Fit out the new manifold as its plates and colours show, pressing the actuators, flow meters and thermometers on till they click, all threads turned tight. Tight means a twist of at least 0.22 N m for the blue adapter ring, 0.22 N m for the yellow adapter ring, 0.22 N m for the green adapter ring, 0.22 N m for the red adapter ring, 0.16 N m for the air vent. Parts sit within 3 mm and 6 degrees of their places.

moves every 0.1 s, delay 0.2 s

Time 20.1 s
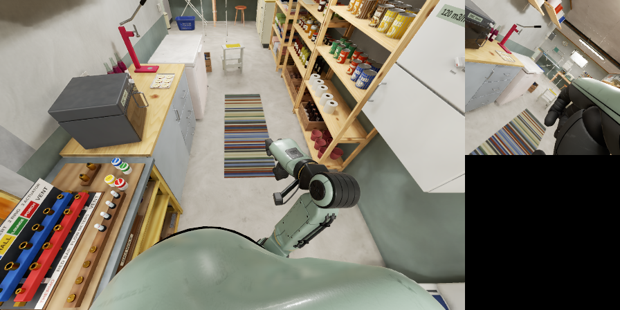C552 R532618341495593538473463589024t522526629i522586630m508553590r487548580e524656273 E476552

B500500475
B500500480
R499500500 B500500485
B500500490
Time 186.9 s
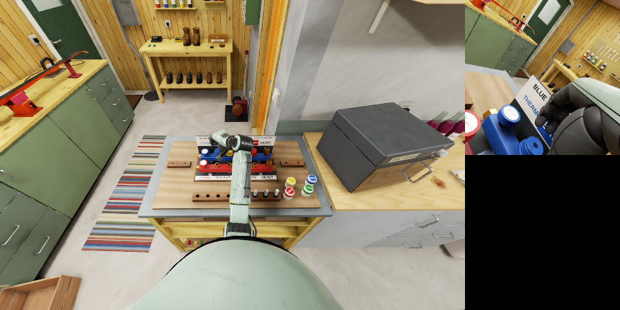C549 R478666411483595526447469579046t519524649i530588650m508589649r487549580e502653295 E507549

R500507500
hold
hold
hold
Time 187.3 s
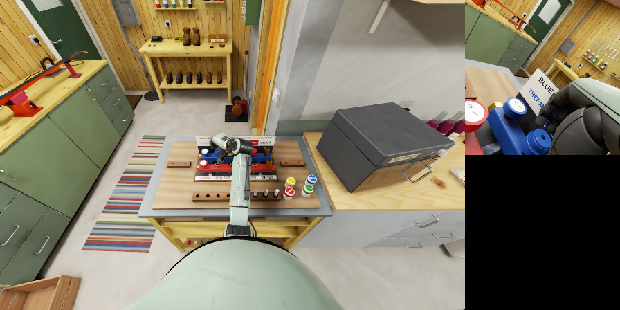C549 R478670411483595526447469579046t519524649i530588650m508589649r487549580e502654294 E507549

R500500500500502500500t500504500i500496500m500497501
R500500500500504500500t500508500i500492500m500494501
R500500500500504500500t500510500i501490500m500491500
Rt500505500i500494500m500494500
R500499500500501500500t500498500i500498500m500494500
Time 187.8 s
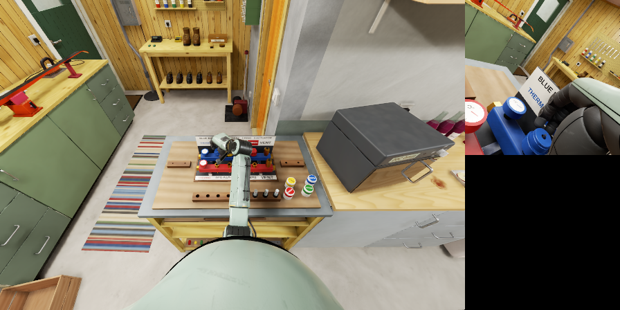C549 R478670411484595527450469581036t519529649i530582650m508585650r487549580e501654293 E507549

R500500500500502500500t501506499i499495499m500498499
R500500500t502518495i499490497m500494497r500500497
R500500500500502500500t503529491i498486495m500490495r500500496
R500499500500504500500t503530490i498485495m500488495
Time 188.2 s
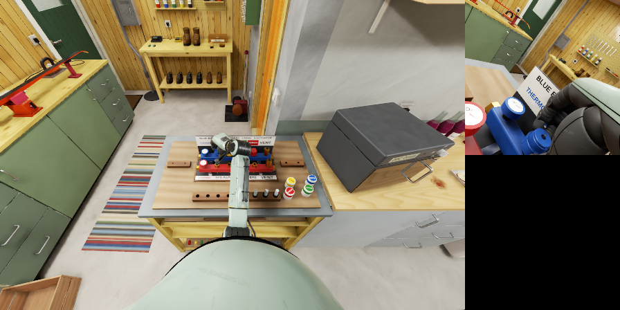C549 R478670411485595527452469582031t519529649i531579650m508580650r487549580e501655292 E507549

R499499500500507500500i498484495r500500497
R499499500500512500500m499487495r500500497
R498499500501515500500t504529491r500500497
R498499500501516500500r500500497
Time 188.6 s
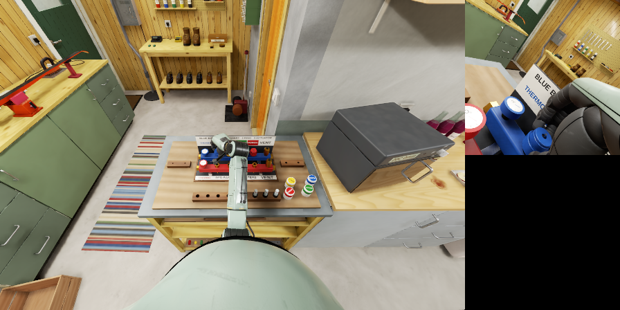C549 R478670411487595527459470586028t518532648i531578650m508579649r487549575e499656290 E507549

R499499500501516500500t505526492i497487496m500489496r500501497
R499499500501516500500t506529491i497485496m500488496r500501497
R499499500501516500500m500488495r500501497
R499499500500516500500t506529491r500501497
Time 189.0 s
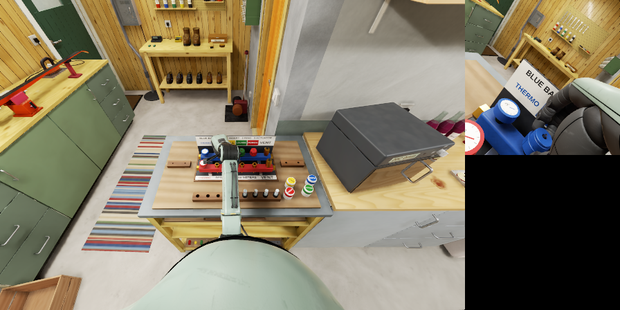C549 R477670411494595530481470593028t517532648i531578650m508579649r487549571e496657287 E507549

R499499500500516500500r500501498
R499499500501516500500
R499499500501516500500
R499499500500516499500
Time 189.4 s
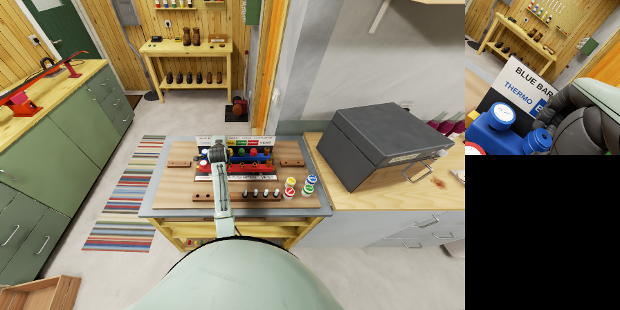C549 R477670411501595530504470595028t517532648i531578650m508579649r487551568e492657286 E507549

R499499501500516499500t508528491r500501500
R499499500500516500500
R500499500501517500500t510528491i498486495
R500499500501517500500
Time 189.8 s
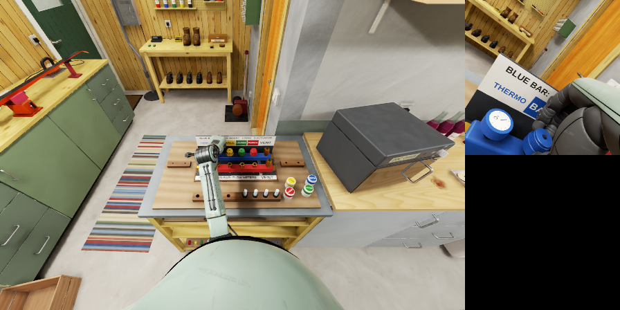C549 R477670411509595529526470592027t515532648i531577650m508579650r487551568e488656288 E507549

R499499500500516500500
R499499501500516500500t512528492m499487495
R500499500500517500500t514529491m499486495
R500499500500517500500
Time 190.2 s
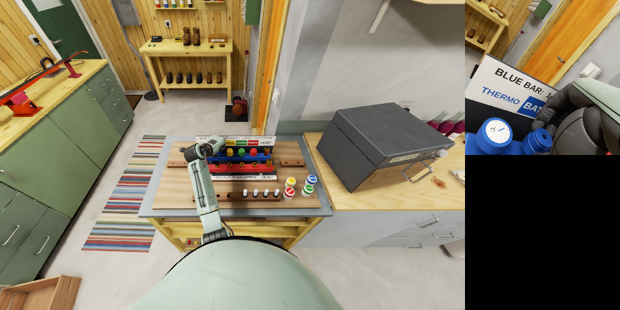C549 R477670411515595526547470583027t514532648i532576650m508580650r487552568e483653292 E507549

R500499500500516499500
R500499500500511499500t516528492
hold
Rt518527492i496488496m499487495
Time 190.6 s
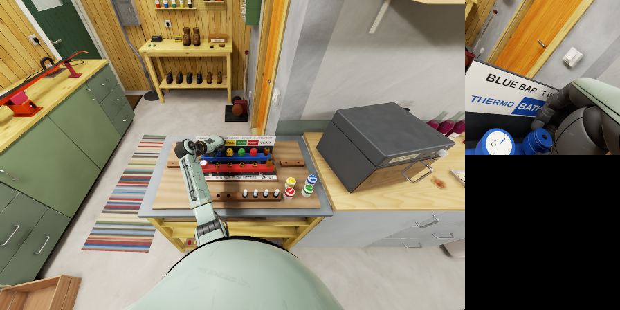C549 R477670411521595522564469570027t513532648i533576650m508580650r487552568e478650298 E507549

R501499499501501501500t518526492
Rt519525492m499488495
Rt519525493
Rt514519495i497491497m500491496
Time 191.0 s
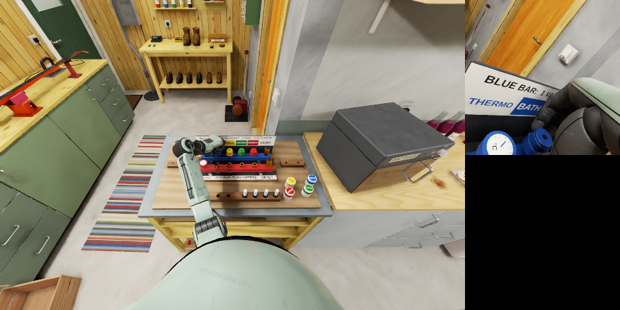C549 R476670411521595522565470570027t514532648i533577650m508580650r487552568e478650298 E507549

R501498500501499500500t504507499i499497499m500497499
R501497499501495500500t499500500i500499500m500501500
R501497499501488500500t500499500i500501500
R502497499500482500500m500501500
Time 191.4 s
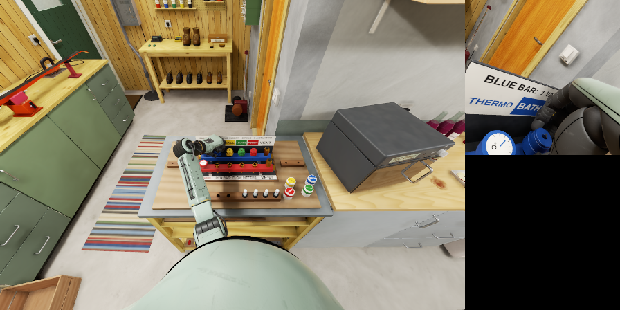C549 R477670411521595523563469572029t513531648i533577650m508580650r487552568e479651296 E507549

R503497498500476501500t501500500i500501500m500501500
R504497498500471501500t500499499i500503500m500503500
R506497499500470500500t501495500i499508500m500506500r500499503
R510496500501472500500t504493500i498511500m500508500r500497507
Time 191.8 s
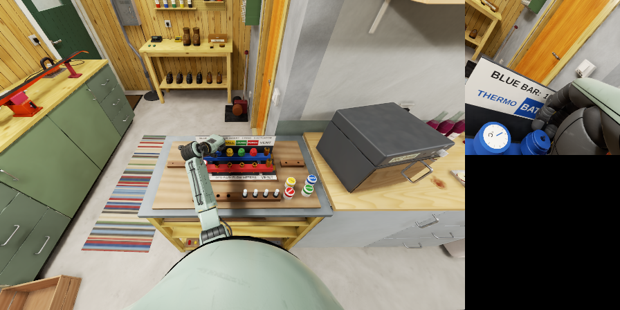C549 R477669411513595527538470587033t514529648i533579650m507581650r487552568e487655290 E507549

R513497500501474501500t504495501i498507500m501505500r500497508
R518498499500475501500t503499500r500499507
R525498500500476501500t502501500r500500505
R528500501500478501500
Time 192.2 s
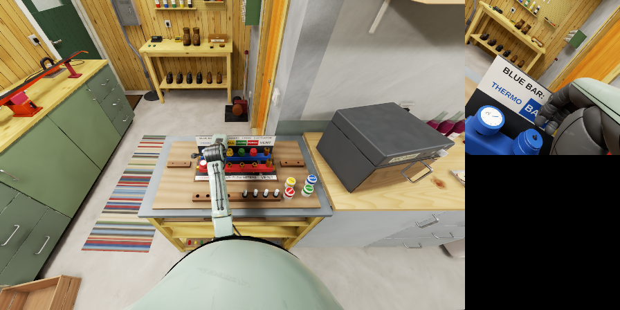C549 R481667411501595531500469595048t518522649i531589650m508589650r487548575e495657287 E507549

R526504501500481501500
R520506500500486501500r500500501
R511506500500493500500
R505505500500498500500
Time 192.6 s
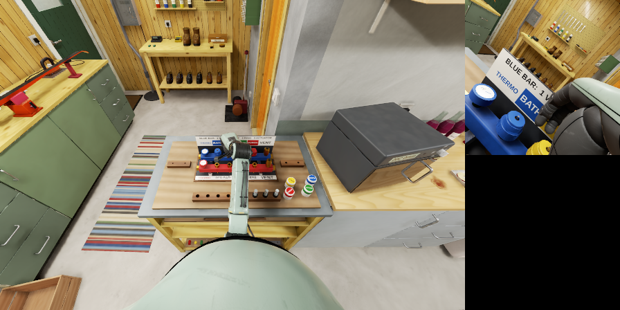C549 R492668411491595529471469591046t519524648i531589650m508589650r487549579e503656290 E507549

hold
R500501500500500500500
R500500500
hold
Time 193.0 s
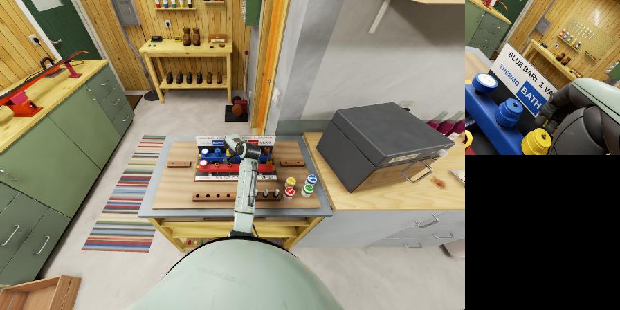C549 R494670411489595529467469589046t519524648i531589650m508589650r487549580e504656290 E507549

R500500500500501500500t500502500i500498500m500497500
R500500500500503500500t500506500i500494500m500494500
R499500499500503500500t500509500i500491500m500491500
R499500499500503500500t500510500i500489500m500495500
Rt500498500i500495500m500495500
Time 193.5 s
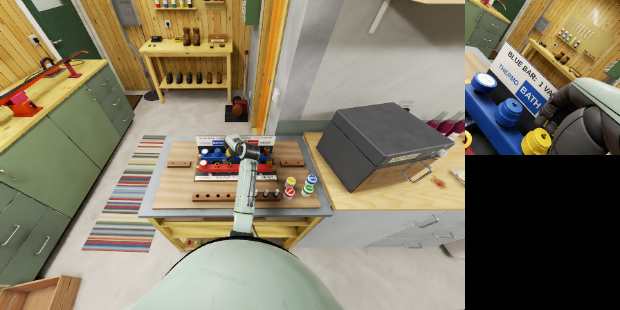C549 R494670411490595529469469590038t519527648i531585650m508585650r487549580e504656289 E507549

R500500501500502500500t501502499i500499499m500498499
Rt502514496i499495498m499493497r500500498
R500500500500501500500t503526493i498490497m499489496r500500496
R500499499500503500500t503529491i498488496m499488495
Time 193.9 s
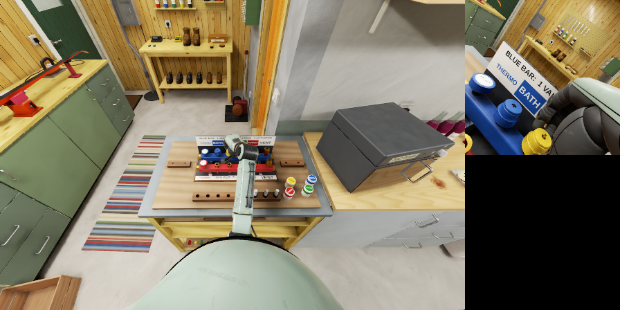C549 R494670411491595530472469591032t519529648i531580650m508580650r487549580e503656289 E507549

R500499500500506500500t503528492r500500496
R499499500500509500500i498487496m500487495r500500497
R499499500501512500500i498487497r500500497
R499499500501515500500r500501497
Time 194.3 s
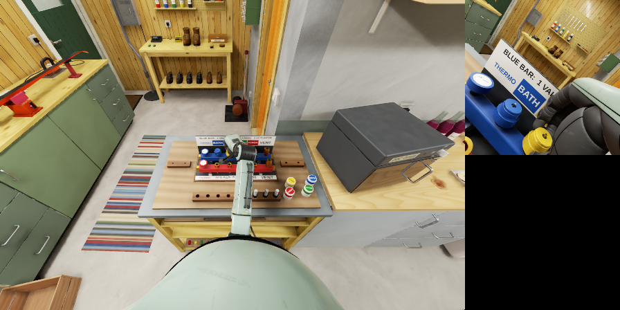C549 R494670411493595529478470593028t518532648i531579649m508579649r487549575e502657287 E507549

R499499500500516500500
R499500500500516500500r500501497
R499500500501516500500
R499500500501516500500t505528491r500501497
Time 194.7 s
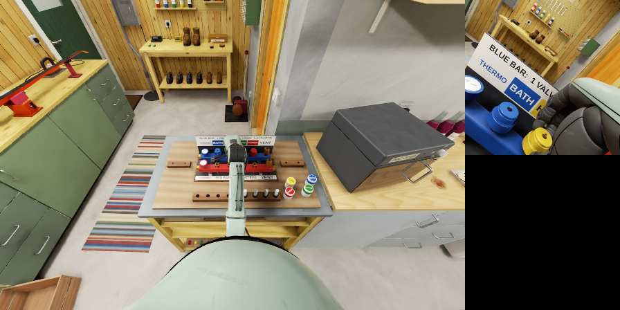C549 R494670411500595530499470595028t518532648i531579650m508579649r487550571e498658285 E507549

R499500501500516500500
R499499501500516499500
R499499501501516499500
R499500501501516500500
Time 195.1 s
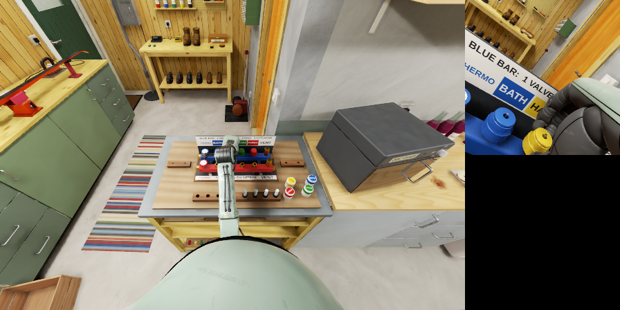C549 R493670411507595529523470593028t517532648i531578650m508580649r487551568e494657286 E507549

R500499501500516500500t507528491r500501499
R500499501500516500500
R500500501500517499500
R500500501500517499500
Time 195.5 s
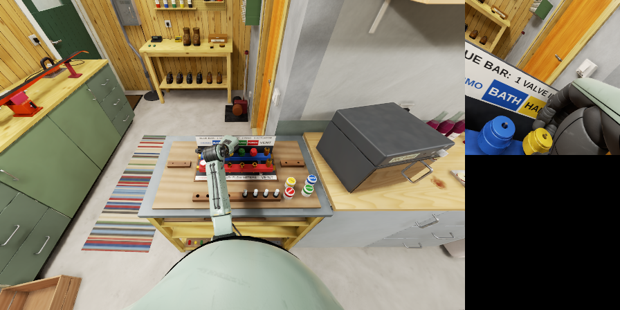C549 R493670411514595527544470585028t516532648i531578650m508580650r487551567e490656290 E507549

R500499500500516500500t509528491
R500499500500514500500
Rt511528492m499486495
hold
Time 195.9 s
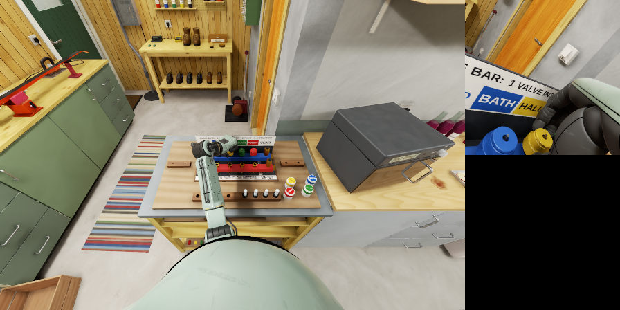C549 R493670411520595523563470572027t515532648i531578650m509580650r487552567e486652295 E507549

R501499499501501500500
hold
R501499499500501500500t513528491
hold
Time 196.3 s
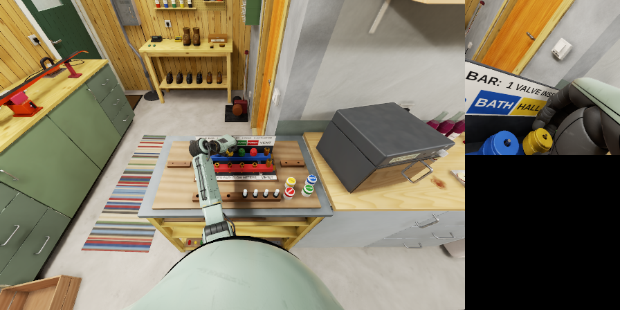C549 R493670411521595522565469569028t515532648i531578650m509580650r487552567e485652295 E507549

hold
R501499500501507500500
R500499500501514500500
R500499501500516500500
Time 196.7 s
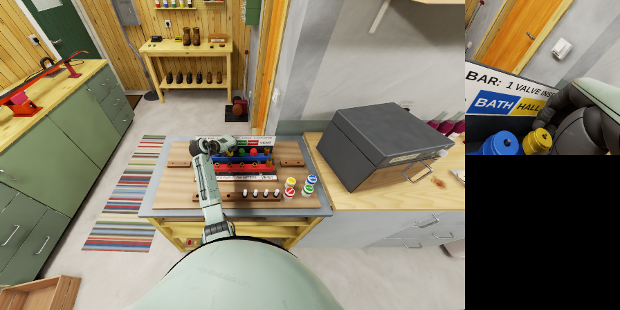C549 R493670411521595522566470569028t516532648i531578650m509580650r487552567e485652297 E507549

R500499501500515500500t513528491i497487496
R500499500501510499500
hold
Rt516528491m498485494
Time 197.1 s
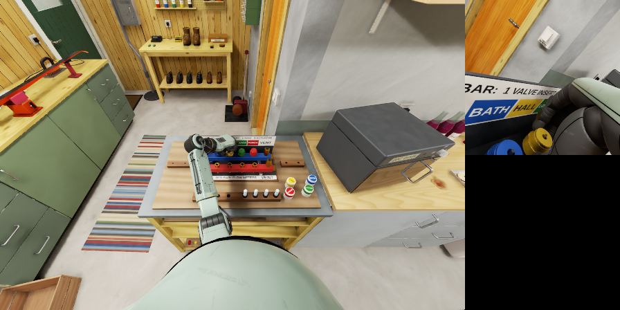C549 R493670411525595517578469554027t515532648i531578650m509580650r487552567e481647302 E507549

hold
R501499499500501501500t512522494i498490497m499489496
R501499499500498501500t504507499i499497499m501496499
R501498499501493500500t500499500i500501500m501501500
